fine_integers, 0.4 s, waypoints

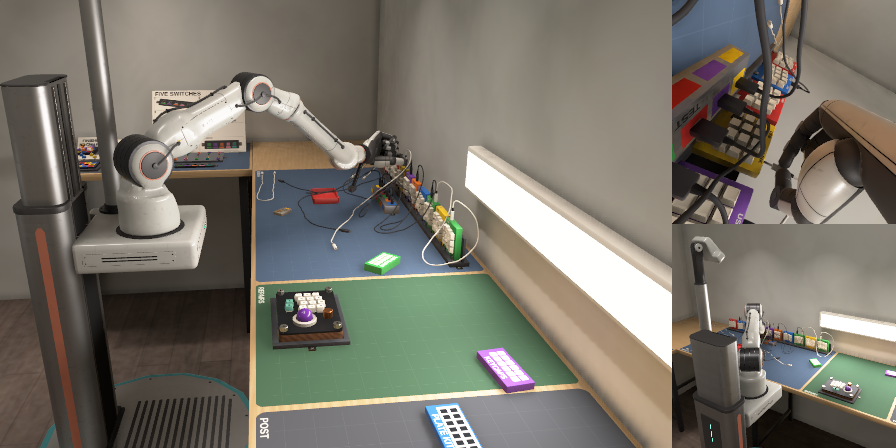R 860 519 137, 99 4 -17, -2 100 8, 0, tips 24 54 155, 27 76 157, 10 64 89, -14 61 79, -32 60 72. Base. Camera 362 -1499 659, 11 93 -35, 99 -12 1
85998,51891,13728,416,17385,909,0,2425,5398,15508,2709,7639,15725,951,6391,8893,-1439,6129,7936,-3163,5956,7183,0,0,0

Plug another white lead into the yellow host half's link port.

86161,52008,13635,412,17394,893,17,2924,7017,14600,2869,6385,15029,951,6402,8783,-1441,6223,7820,-3095,5959,7196,1,-6,-1
